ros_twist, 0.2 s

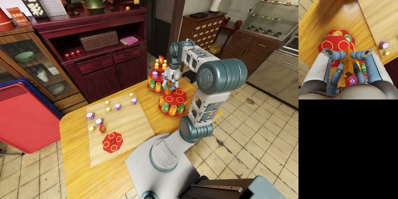R 384 -265 1042, 2 1 -100, 99 11 2, 25, tips 0 -22 157, 22 0 157, 0 22 158, -23 0 157. Base. Camera 6 124 1544, 54 -32 -78, -51 -86 0

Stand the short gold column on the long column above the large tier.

twist: {linear: {x: -0.022, y: -0.206, z: -0.017}, angular: {x: 0.01, y: 0.02, z: 0.04}}
gripper: {position: 0.010}
thumb: {thumb_x: 0.000, thumb_y: 0.000, thumb_z: 0.000}
index: {index_x: 0.000, index_y: 0.000, index_z: 0.000}
middle: {middle_x: 0.000, middle_y: 0.000, middle_z: 0.000}
ring: {ring_x: 0.000, ring_y: 0.000, ring_z: 0.000}
cmd_vel: {linear: {x: 0.000, y: 0.000}, angular: {z: 0.00}}
